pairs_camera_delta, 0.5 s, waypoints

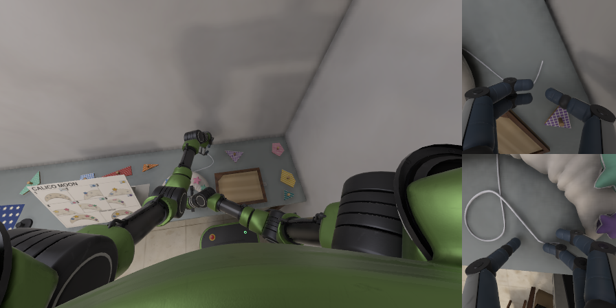R -212 287 948, -14 36 92, 97 -14 20, 45, tips 0 -39 146, 12 34 143, -12 13 143. L -146 -28 1042, 0 47 88, 48 -77 41, 17, tips 0 18 129, 12 -16 130, -12 -16 130. Base. Head -8 62. Camera 987, 0 -47 -88

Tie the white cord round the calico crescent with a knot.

R: position x=+2 y=-4 z=-8 rotation rx=-0.2 ry=+0.0 rz=+0.0 grip=+17 thumb thumb_x=+0 thumb_y=+0 thumb_z=+0 index index_x=+0 index_y=+21 index_z=+0 middle middle_x=+0 middle_y=+13 middle_z=+5 | L: position x=+0 y=+0 z=+0 grip=+1 thumb thumb_x=+0 thumb_y=+0 thumb_z=+0 index index_x=+0 index_y=+0 index_z=+0 middle middle_x=+0 middle_y=+0 middle_z=+0 | base forward=+0 left=+0 turn_left=+0.0
